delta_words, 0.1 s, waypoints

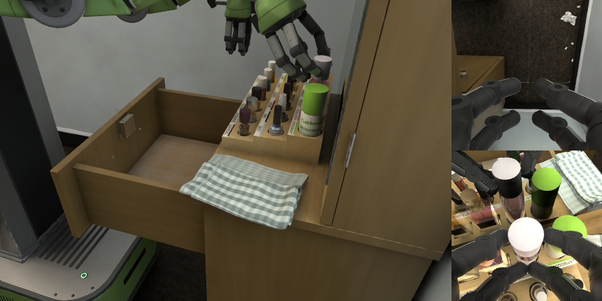R 154 241 594, 54 77 -35, -54 0 -84, 30, tips 19 -23 147, 18 23 147, -18 8 146, -18 -7 145. L 39 353 1021, 0 100 0, 30 0 95, 12, tips 18 14 147, 18 -14 146, -18 -14 146, -18 14 147. Base. Camera 564, 1 57 82, 100 -1 0

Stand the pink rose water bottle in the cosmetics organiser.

R right 0 open 5t500497500i500504500m500505500r500495500 L up 1 ccw 1 close 1t500500500i500500500m500500500r500500500 B500500500
